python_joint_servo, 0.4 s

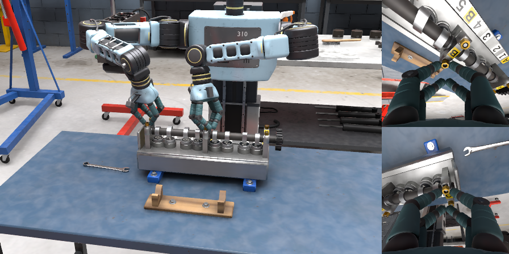R joints 99 66 -102 118 107 -92 156, 355 -240 991, -28 8 -96, -25 -97 -1, 12, tips 18 -13 131, 19 15 131, -19 9 129, -19 -6 129. L joints 100 2 -99 101 -94 92 -133, 383 -43 991, 23 18 -96, -62 78 0, 12, tips 18 14 131, 19 -15 131, -19 -7 129, -19 8 129. Torso joints 722. Base. Camera 1542 127 1516, -89 -17 -41, -19 98 -1
right.servo_j([1.734, 1.157, -1.776, 2.068, 1.873, -1.609, 2.716])
right.gripper.move(0.012)
right.move_thumb(0.018, -0.013, 0.131)
right.move_index(0.019, 0.015, 0.131)
right.move_middle(-0.019, 0.009, 0.129)
right.move_ring(-0.019, -0.006, 0.129)
left.servo_j([1.740, 0.040, -1.727, 1.770, -1.639, 1.610, -2.318])
left.gripper.move(0.012)
left.move_thumb(0.018, 0.014, 0.131)
left.move_index(0.019, -0.015, 0.131)
left.move_middle(-0.019, -0.007, 0.129)
left.move_ring(-0.019, 0.008, 0.129)
torso.move(0.722)
base.move(0.000, 0.000, 0.000)

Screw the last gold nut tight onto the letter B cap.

right.servo_j([1.730, 1.129, -1.771, 2.061, 1.855, -1.649, 2.564])
right.gripper.move(0.020)
right.move_thumb(0.018, -0.017, 0.131)
right.move_index(0.019, 0.019, 0.131)
right.move_middle(-0.019, 0.016, 0.130)
right.move_ring(-0.019, -0.016, 0.130)
left.servo_j([1.685, -0.022, -1.696, 1.546, -1.413, 1.740, -1.438])
left.gripper.move(0.022)
left.move_thumb(0.018, 0.019, 0.131)
left.move_index(0.019, -0.019, 0.131)
left.move_middle(-0.019, -0.017, 0.131)
left.move_ring(-0.019, 0.017, 0.131)
